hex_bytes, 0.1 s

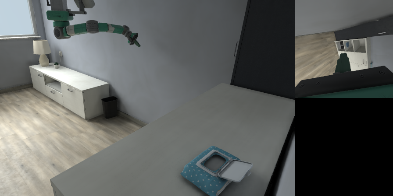R -71 268 1908, 65 57 -51, 45 -82 -35, 0. Base. Camera 1260, 1 39 92, 100 -3 0

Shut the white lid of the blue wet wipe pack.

800800800800800800FF384C7C77E3
